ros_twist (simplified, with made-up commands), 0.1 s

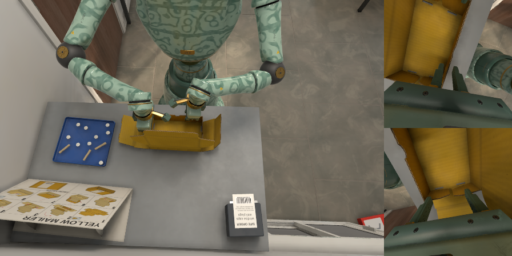R 450 -133 73, 1 0 -100, 100 1 1, 78. L 393 16 76, 0 -23 -97, -100 -9 3, 22. Base. Camera 833 68 1029, -37 -3 -93, -6 100 -1

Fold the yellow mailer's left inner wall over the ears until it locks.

right_twist: {linear: {x: 0.000, y: 0.000, z: 0.000}, angular: {x: 0.00, y: 0.00, z: 0.00}}
right_gripper: {position: 0.078}
left_twist: {linear: {x: 0.022, y: 0.084, z: 0.087}, angular: {x: 0.12, y: 0.13, z: 0.62}}
left_gripper: {position: 0.022}
cmd_vel: {linear: {x: 0.000, y: 0.000}, angular: {z: 0.00}}
